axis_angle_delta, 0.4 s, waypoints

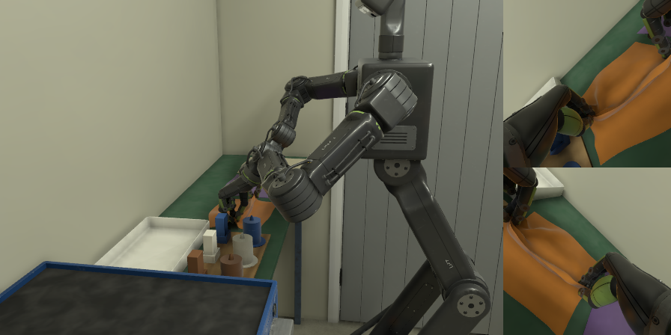R 428 -104 31, 0 0 -100, 99 11 0, 0, tips 16 32 124, 24 46 124, 7 47 126, -10 43 56, -22 42 51. L 438 97 29, 1 -1 -100, -99 17 -1, 0, tips 14 -41 123, 23 -52 126, 2 -50 123, -10 -43 56, -22 -42 51. Base. Camera 150 1289 532, 19 -94 -28, -98 -19 -2

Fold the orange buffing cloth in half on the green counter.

right position: 0.3 0.0 3.3; gripper: 0.0; thumb: 0.4 3.9 -1.8; index: -0.7 -1.7 -0.9; middle: -0.4 -1.9 -1.2; ring: 0.0 0.0 0.0; little: 0.0 0.0 0.0
left position: 0.4 0.0 2.9; rotation: -0.08 0.98 -0.18 0.1; thumb: 0.6 -3.1 -1.6; index: -0.5 2.0 -0.9; middle: 0.3 0.9 -0.6; ring: 0.0 0.0 0.0; little: 0.0 0.0 0.0
base: 0.0 0.0 0.0
